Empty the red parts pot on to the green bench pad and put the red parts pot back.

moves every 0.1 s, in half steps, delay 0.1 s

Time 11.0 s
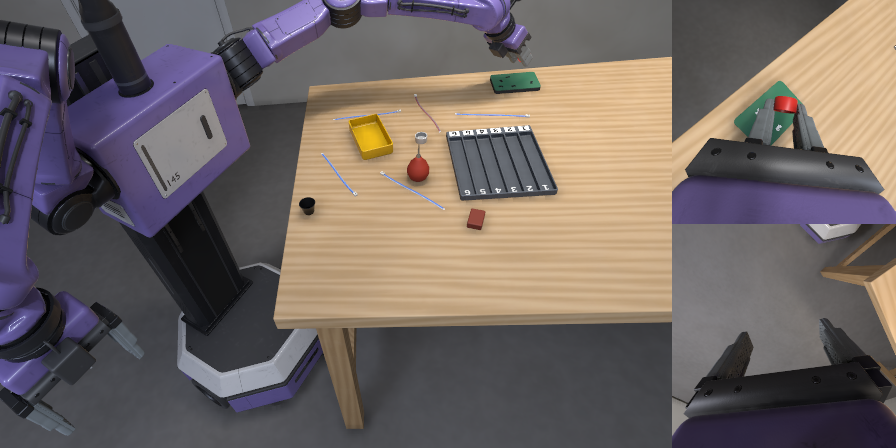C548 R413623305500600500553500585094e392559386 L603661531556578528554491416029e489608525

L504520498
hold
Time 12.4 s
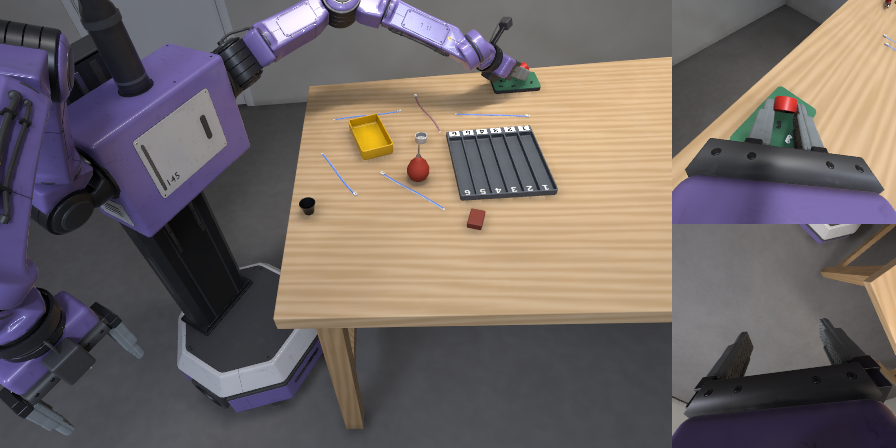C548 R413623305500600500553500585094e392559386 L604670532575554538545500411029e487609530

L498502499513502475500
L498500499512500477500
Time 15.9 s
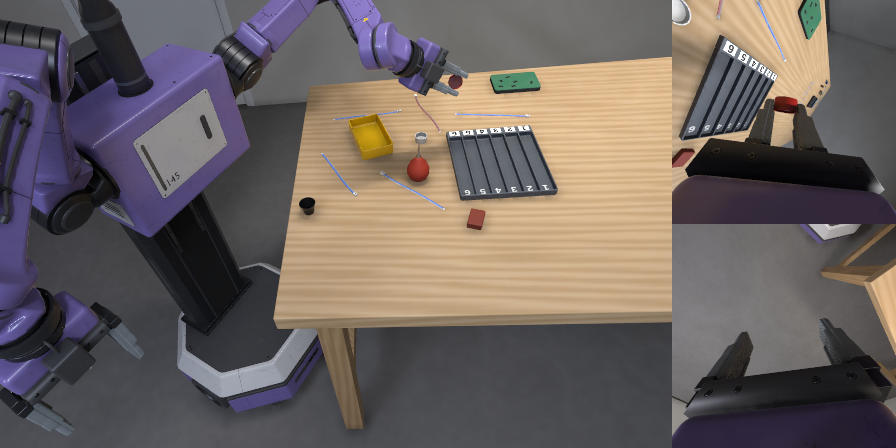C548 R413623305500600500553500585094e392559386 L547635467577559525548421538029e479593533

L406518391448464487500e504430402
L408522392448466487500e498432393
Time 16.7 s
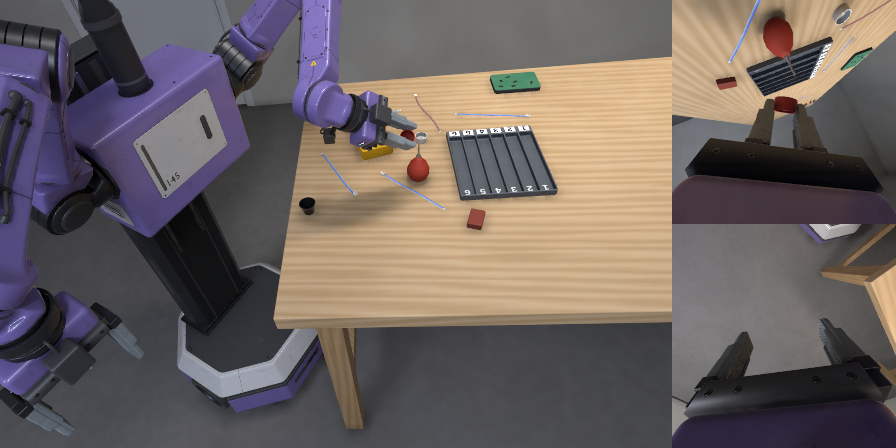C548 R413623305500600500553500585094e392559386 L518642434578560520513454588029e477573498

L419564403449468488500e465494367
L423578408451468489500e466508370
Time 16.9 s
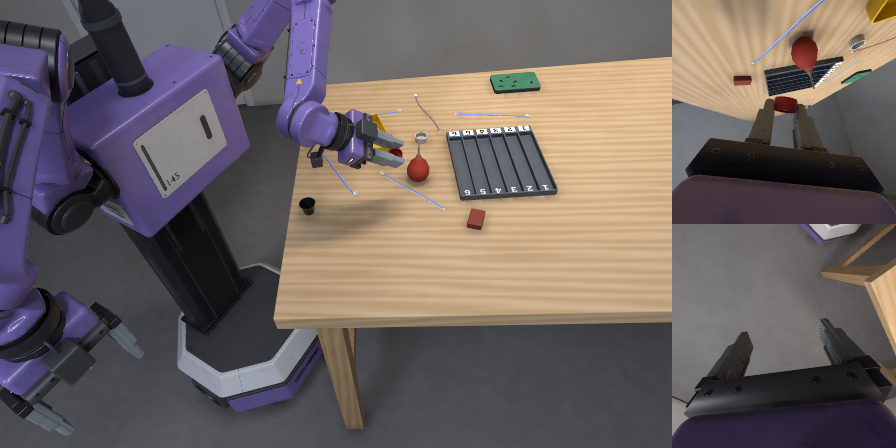C548 R413623305500600500553500585094e392559386 L511646426578560519502466594029e474572488

L430588416453470491500e466522372
L438602429460476494500e460528378
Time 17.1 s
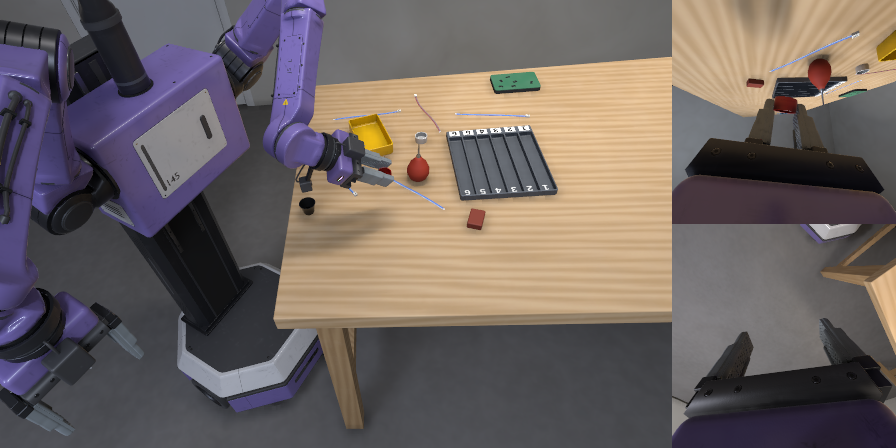C548 R413623305500600500553500585094e392559386 L505652418578560518493479598029e471572477

L450608442469482495500e457534385
L468596462481490496500
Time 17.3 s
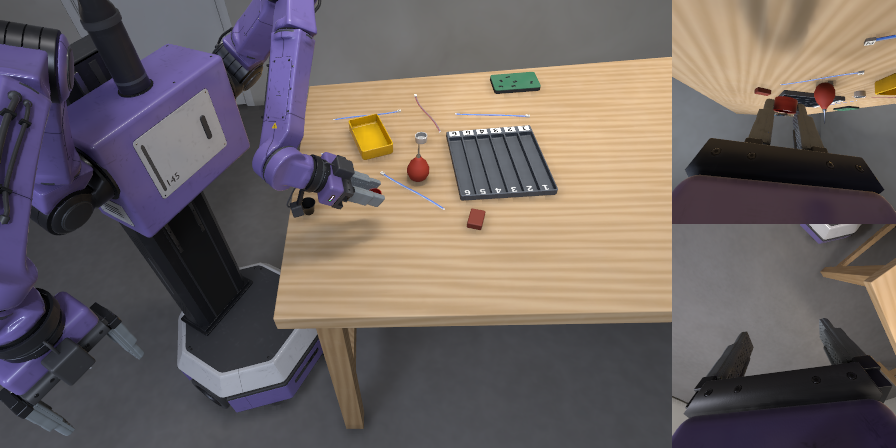C548 R413623305500600500553500585094e392559386 L500659412578560518484491598029e468574467

L481576479
L491552491
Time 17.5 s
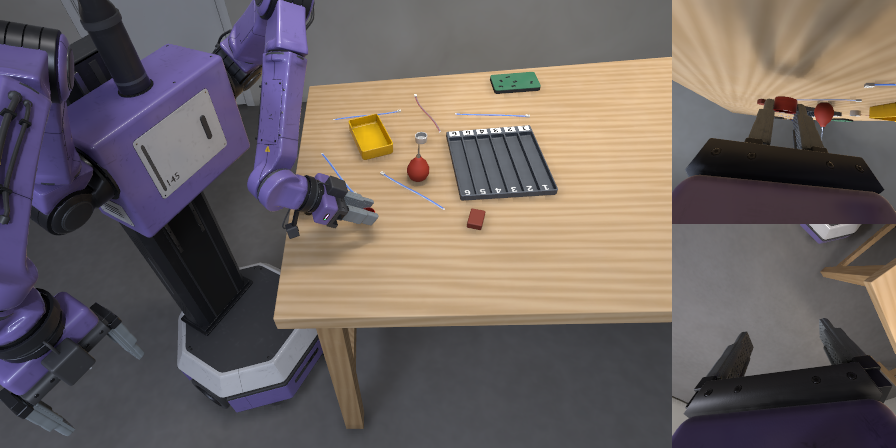C548 R413623305500600500553500585094e392559386 L496668408578560517480498598029e465576458

L497532498e491512479
L500518500e491504489
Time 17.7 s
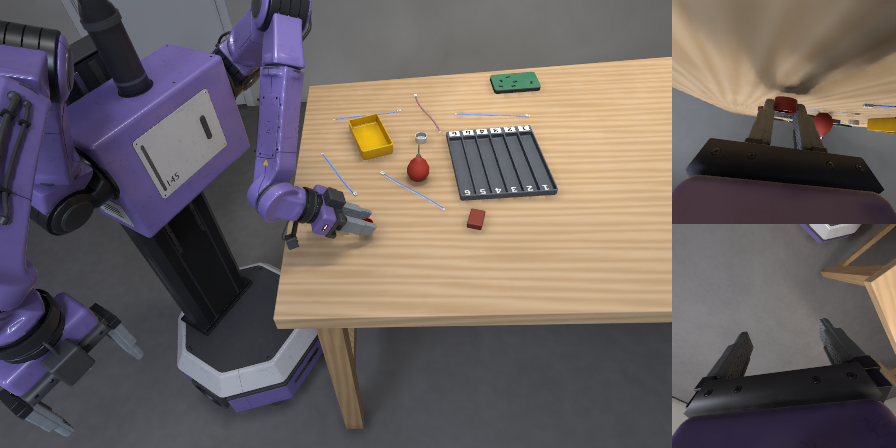C548 R413623305500600500553500585094e392559386 L495673407578560516480499598029e464579454

hold
hold
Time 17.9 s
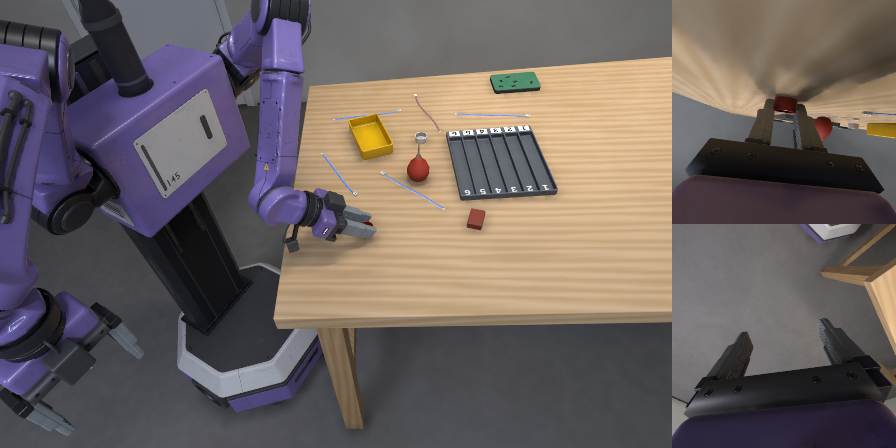C548 R413623305500600500553500585094e392559386 L495675407578560516480500598029e463579453

L500500500
hold
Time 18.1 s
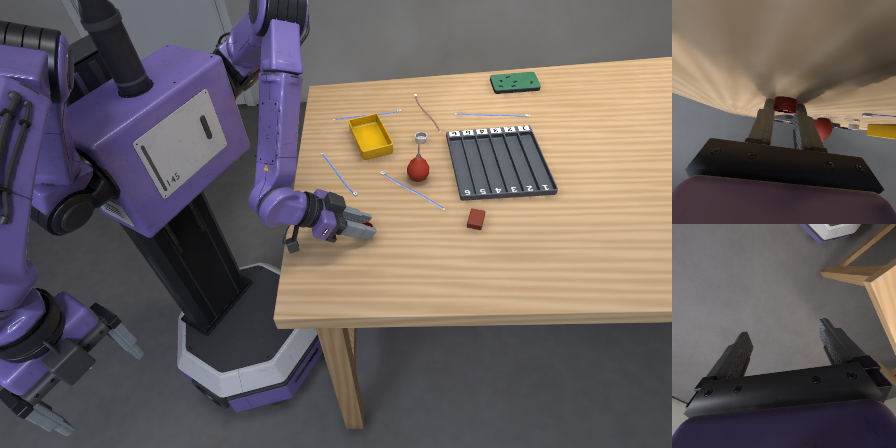C548 R413623305500600500553500585094e392559386 L495675407578560516480500598029e463579453

hold
L500500500500500500523
hold
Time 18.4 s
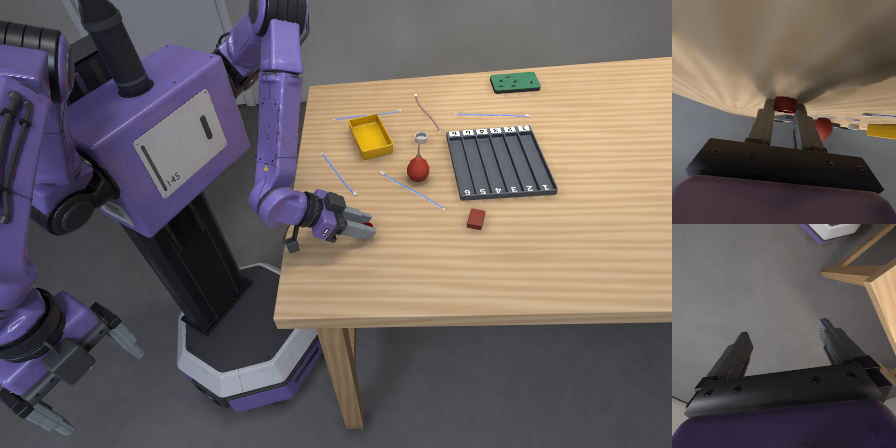C548 R413623305500600500553500585094e392559386 L495675407578560516480500598029e463579453

hold
hold
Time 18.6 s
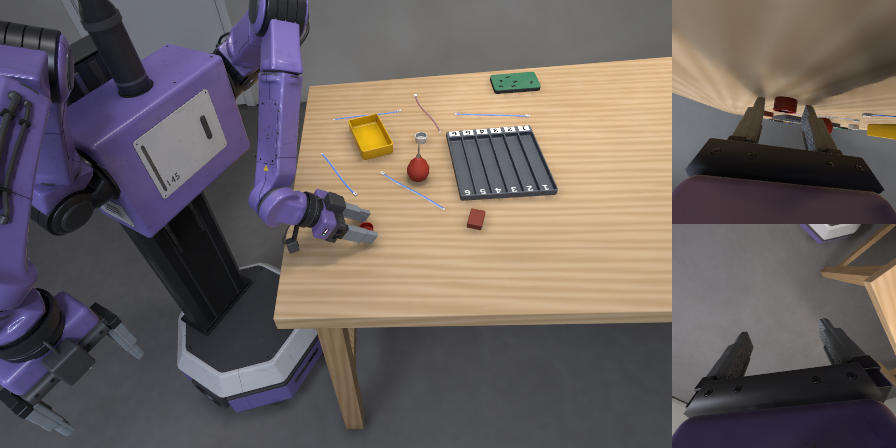C548 R413623305500600500553500585094e392559386 L495675407578560516480500598052e463579453

L497494500
L494482498
L485462497500500500515
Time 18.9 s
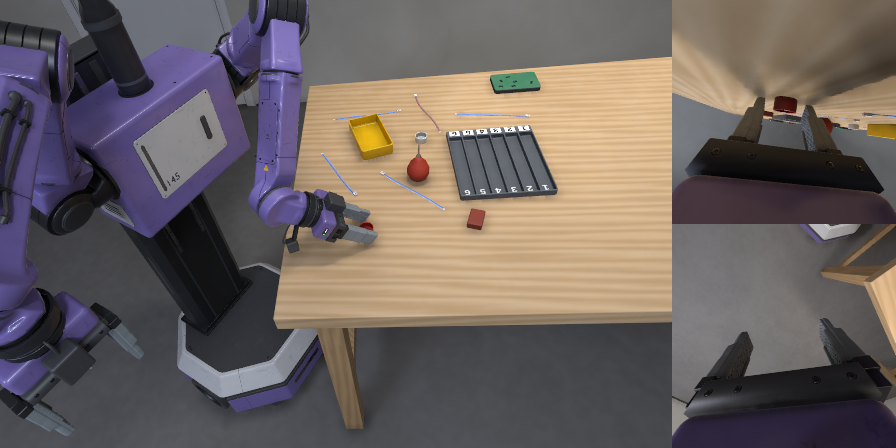C548 R413623305500600500553500585094e392559386 L495675407578560516480500598052e463579453

L475438494e484466523
L461416492500500500518e473456530
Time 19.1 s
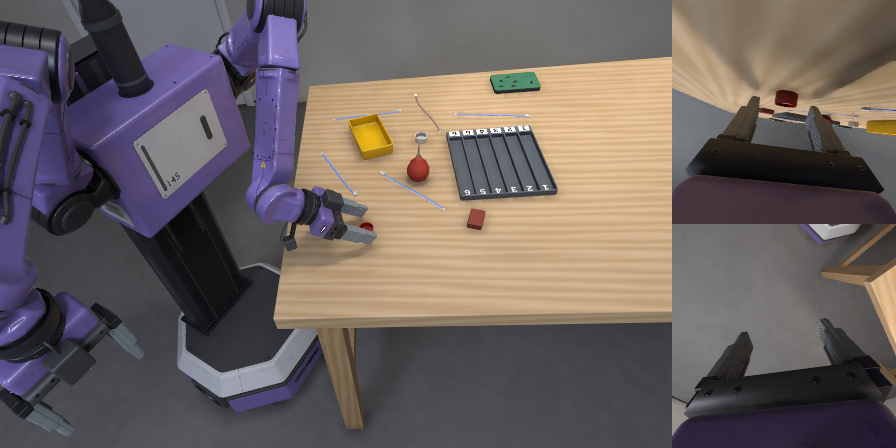C548 R413623305500600500553500585094e392559386 L495673407578560516480500598066e462578454

L450404491e467450533
L441400490500500500509e458450531
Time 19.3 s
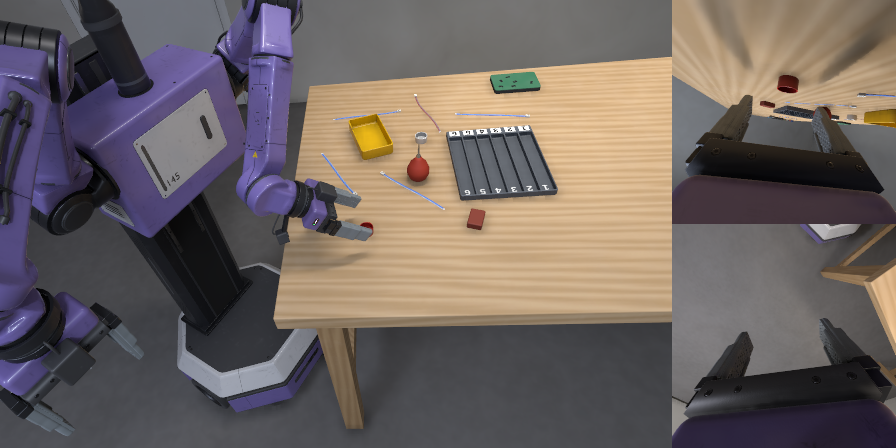C548 R413623305500600500553500585094e392559386 L491665406578560516480500598084e460574456

L438400487e453452528
L442410488e455460525
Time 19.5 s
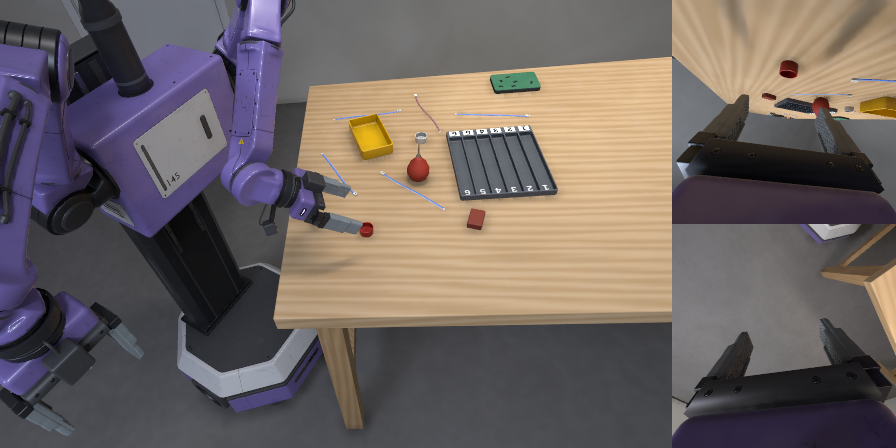C548 R413623305500600500553500585094e392559386 L486657405578560515481500598093e457570459

L451428489e463470518
L466452493
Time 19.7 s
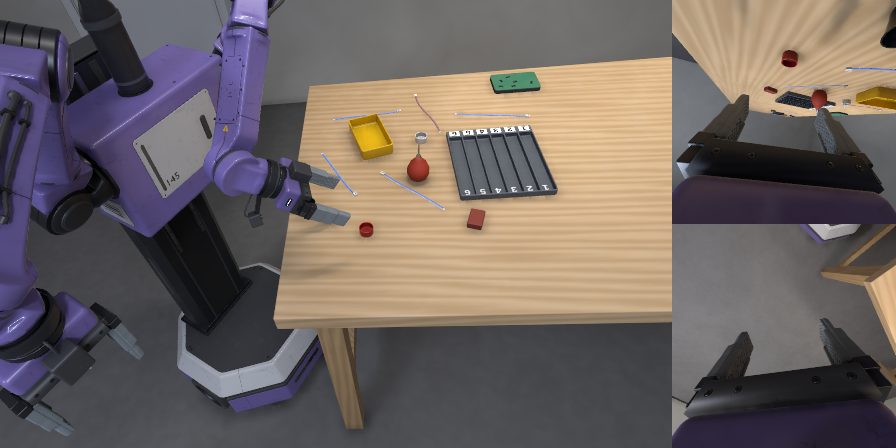C548 R413623305500600500553500585094e392559386 L482650404578560515481500598093e454567461

L481472496
L491488499
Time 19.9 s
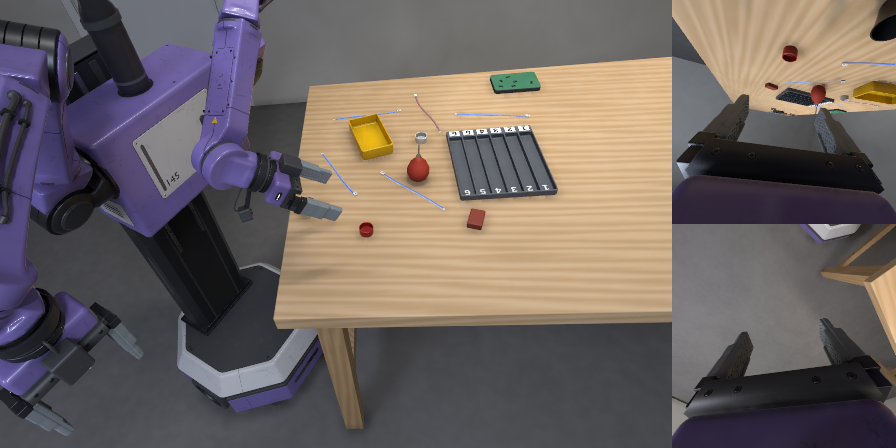C548 R413623305500600500553500585094e392559386 L479646404578560516480500598093e451565462

hold
hold
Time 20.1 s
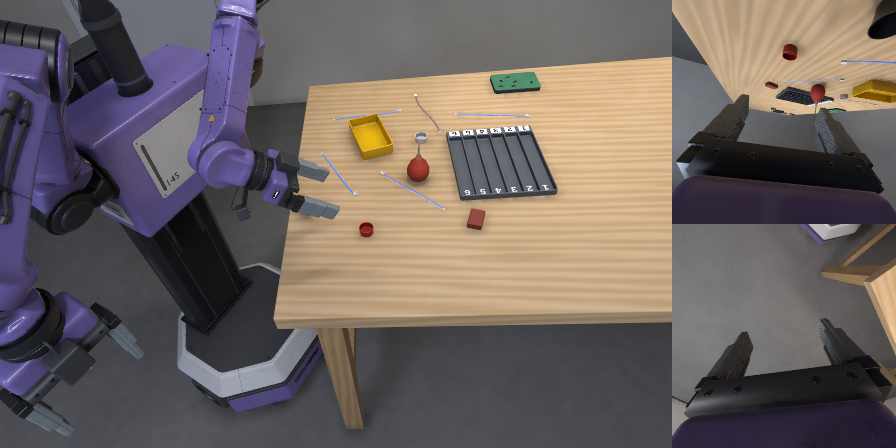C548 R413623305500600500553500585094e392559386 L478645403578560516480500598093e450564462

hold
hold
